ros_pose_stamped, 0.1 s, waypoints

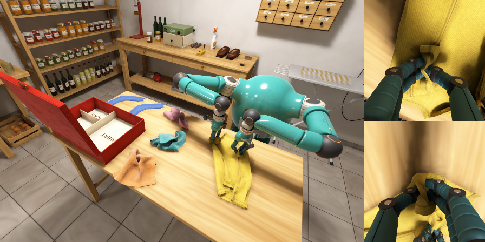R 424 -168 44, 0 0 -100, -100 1 0, 1, tips 0 -12 147, 12 6 147, -12 6 148. L 415 -27 24, -1 0 -100, 63 -78 0, 0, tips 0 8 146, 12 -4 148, -12 -5 147. Base. Camera 1116 -7 714, -68 -37 -63, -51 86 5
right_pose: {position: {x: 0.4237, y: -0.1683, z: 0.0440}, orientation: {x: 0.704, y: -0.711, z: -0.002, w: 0.001}}
right_gripper: {position: 0.0007}
right_thumb: {thumb_x: 0.0000, thumb_y: -0.0117, thumb_z: 0.1468}
right_index: {index_x: 0.0115, index_y: 0.0064, index_z: 0.1473}
right_middle: {middle_x: -0.0115, middle_y: 0.0059, middle_z: 0.1483}
left_pose: {position: {x: 0.4152, y: -0.0273, z: 0.0237}, orientation: {x: -0.942, y: -0.335, z: 0.005, w: 0.000}}
left_gripper: {position: 0.0000}
left_thumb: {thumb_x: 0.0000, thumb_y: 0.0080, thumb_z: 0.1460}
left_index: {index_x: 0.0115, index_y: -0.0044, index_z: 0.1481}
left_middle: {middle_x: -0.0115, middle_y: -0.0046, middle_z: 0.1469}
base: {forward: 0.0000, left: 0.0000, turn_left: 0.000}

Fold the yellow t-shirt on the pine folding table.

right_pose: {position: {x: 0.4247, y: -0.1687, z: 0.0438}, orientation: {x: 0.703, y: -0.711, z: -0.001, w: 0.001}}
right_gripper: {position: 0.0000}
right_thumb: {thumb_x: 0.0000, thumb_y: 0.0195, thumb_z: 0.1282}
right_index: {index_x: 0.0115, index_y: -0.0172, index_z: 0.1346}
right_middle: {middle_x: -0.0115, middle_y: -0.0191, middle_z: 0.1344}
left_pose: {position: {x: 0.4152, y: -0.0273, z: 0.0337}, orientation: {x: -0.949, y: -0.314, z: 0.005, w: 0.000}}
left_thumb: {thumb_x: 0.0000, thumb_y: -0.0205, thumb_z: 0.1284}
left_index: {index_x: 0.0115, index_y: 0.0214, index_z: 0.1341}
left_middle: {middle_x: -0.0115, middle_y: 0.0169, middle_z: 0.1344}
base: {forward: -0.0001, left: -0.0004, turn_left: 0.000}
